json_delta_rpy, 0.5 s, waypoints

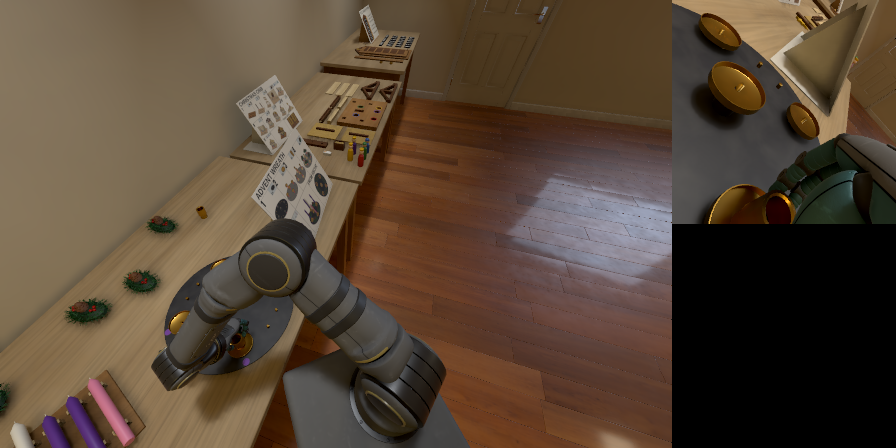R 320 287 65, 0 0 -100, 75 -67 0, 24, tips 14 20 105, 18 58 105, 3 57 105. Base. Head -22 48. Camera 13 130 765, 62 -25 -74, -37 -93 0

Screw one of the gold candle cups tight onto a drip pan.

{"arm": {"position": {"x": -0.5, "y": -0.4, "z": 0.2}, "rotation": {"roll": -0.1, "pitch": 0.0, "yaw": 1.8}, "grip": 0.47, "thumb": {"thumb_x": -0.4, "thumb_y": -8.0, "thumb_z": 0.0}, "index": {"index_x": -0.1, "index_y": 8.9, "index_z": 0.1}, "middle": {"middle_x": -0.1, "middle_y": 7.2, "middle_z": 0.1}}, "base": {"forward": -0.1, "left": 0.0, "turn_left": 0.0}}
